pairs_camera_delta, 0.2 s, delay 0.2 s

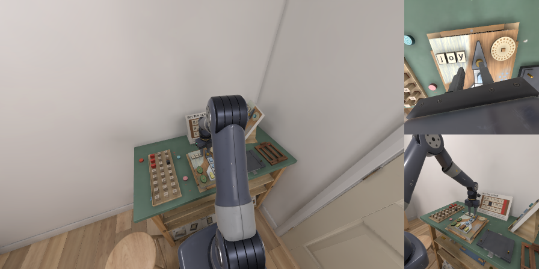R 19 111 838, 0 76 65, 86 -34 39, 35. Base. Camera 702, 0 -76 -65

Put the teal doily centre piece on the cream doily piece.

position x=-83 y=-8 z=+1 rotation rx=+0.0 ry=+3.9 rz=+3.1 | base forward=+0 left=+0 turn_left=+0.0
